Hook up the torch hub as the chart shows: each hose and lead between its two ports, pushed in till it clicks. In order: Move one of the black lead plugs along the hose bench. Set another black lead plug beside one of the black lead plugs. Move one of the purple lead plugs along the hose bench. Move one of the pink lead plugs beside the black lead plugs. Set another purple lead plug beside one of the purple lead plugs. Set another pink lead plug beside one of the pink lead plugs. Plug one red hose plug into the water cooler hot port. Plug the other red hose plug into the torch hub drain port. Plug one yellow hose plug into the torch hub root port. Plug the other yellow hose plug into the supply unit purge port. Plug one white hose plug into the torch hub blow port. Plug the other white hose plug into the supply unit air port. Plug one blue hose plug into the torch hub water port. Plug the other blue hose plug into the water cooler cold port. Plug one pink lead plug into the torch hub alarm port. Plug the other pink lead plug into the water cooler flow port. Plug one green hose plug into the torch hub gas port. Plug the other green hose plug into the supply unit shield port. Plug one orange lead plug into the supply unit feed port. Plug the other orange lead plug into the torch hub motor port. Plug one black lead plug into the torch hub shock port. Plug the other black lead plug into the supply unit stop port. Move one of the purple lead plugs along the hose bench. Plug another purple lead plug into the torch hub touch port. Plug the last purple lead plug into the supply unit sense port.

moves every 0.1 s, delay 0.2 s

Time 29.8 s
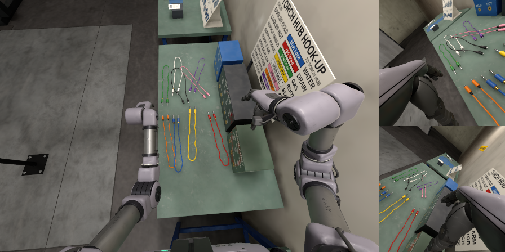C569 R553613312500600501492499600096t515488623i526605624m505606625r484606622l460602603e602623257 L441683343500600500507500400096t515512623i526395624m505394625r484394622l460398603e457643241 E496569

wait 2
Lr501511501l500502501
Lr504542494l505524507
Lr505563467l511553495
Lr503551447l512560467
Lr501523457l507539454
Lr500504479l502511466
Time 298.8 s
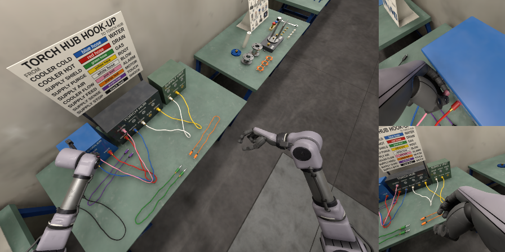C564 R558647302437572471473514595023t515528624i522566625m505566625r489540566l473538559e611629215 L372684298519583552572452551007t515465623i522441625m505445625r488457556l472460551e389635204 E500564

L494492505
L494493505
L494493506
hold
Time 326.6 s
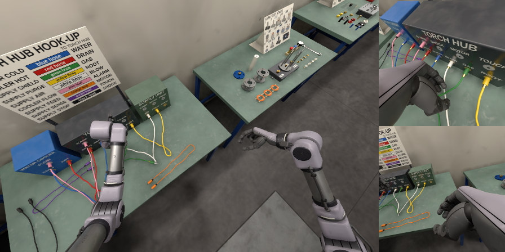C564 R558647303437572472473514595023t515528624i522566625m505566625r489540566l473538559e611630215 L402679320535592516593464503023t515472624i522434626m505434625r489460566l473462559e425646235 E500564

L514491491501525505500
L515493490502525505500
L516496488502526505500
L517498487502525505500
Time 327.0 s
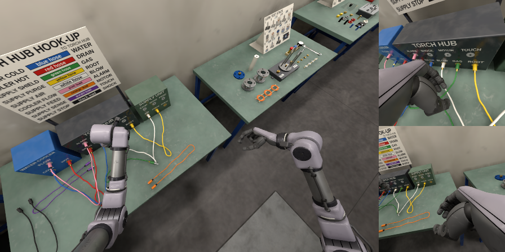C564 R558647303437572472473514595023t515528624i522566625m505566625r489540566l473538559e611630215 L408674317532595504590471467023t515472624i522434626m505434625r489460566l473462559e428648230 E500564

L518501485503525505500
L519503484503525504500
L518506483504525503500
L518507484504525503500
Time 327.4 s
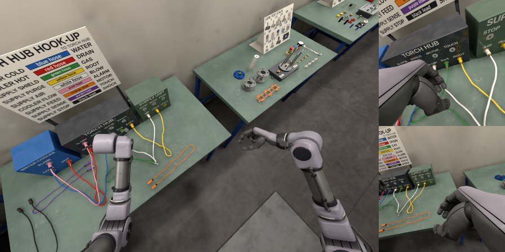C564 R558647303437572472473514595023t515528624i522566625m505566625r489540566l473538559e611630215 L416675309524597497571480432023t515472624i522434626m505434625r489460566l473462559e433651220 E500564

L517510484504525503500
L518512485505525503500
L516514485505524502500
L516516485505524501500
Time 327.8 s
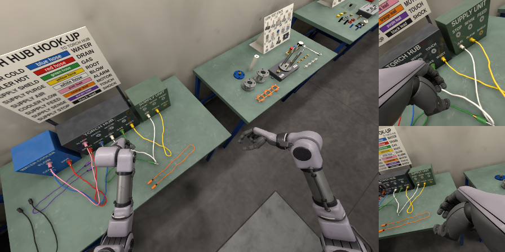C564 R558647303437572472473514595023t515528624i522566625m505566625r489540566l473538559e611630215 L423679303517598496542489410023t515472624i522434626m505434625r489460566l473462559e436652207 E500564

L515519486505524501500
L514521486505523501500
L513524487505524500500
L511527488505523499500
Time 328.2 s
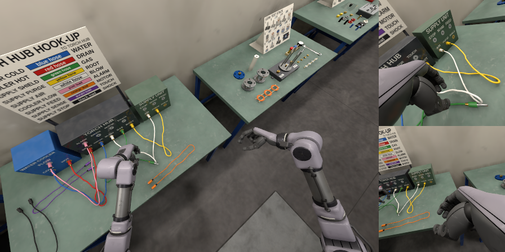C564 R558647303437572472473514595023t515528624i522566625m505566625r489540566l473538559e611630215 L429686298514599497512495401023t515472624i522434626m505434625r489460566l473462559e435651196 E500564

L508528490505520499500
L506527493504517499500
L504522496503512499500
L501516499502508499500
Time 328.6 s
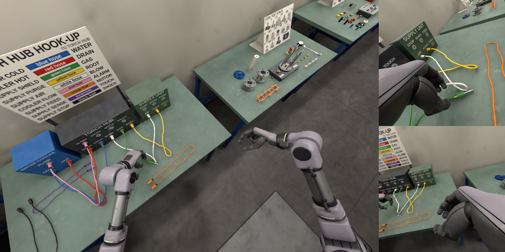C564 R558647303437572472473514595023t515528624i522566625m505566625r489540566l473538559e611630215 L433699293514599499480502402023t515472624i522434626m505434625r489460566l473462559e429650190 E500564

L500509499
hold
hold
hold
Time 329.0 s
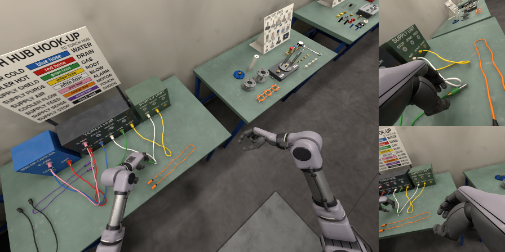C564 R558647303437572472473514595023t515528624i522566625m505566625r489540566l473538559e611630215 L433702293514599500475504403023t515472624i522434626m505434625r489460566l473462559e427649190 E500564

L499506503500501500500
L498513505
L498515505500501500500
L499513503
L501510505
